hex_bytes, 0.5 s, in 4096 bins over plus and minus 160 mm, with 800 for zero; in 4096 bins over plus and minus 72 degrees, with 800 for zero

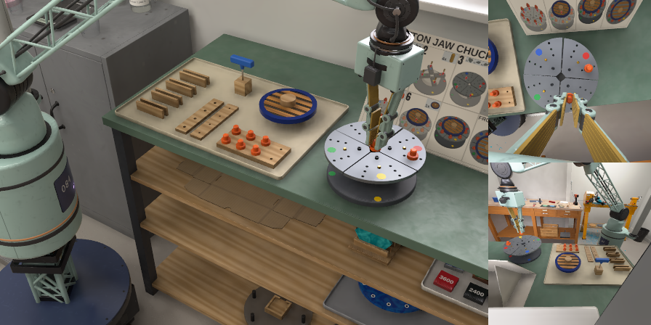R 283 847 1157, -2 100 1, 66 2 -75, 14. Base. Camera 1025, -2 62 78, 100 4 0

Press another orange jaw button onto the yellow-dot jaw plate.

8CBA05981800800800FF7800800800
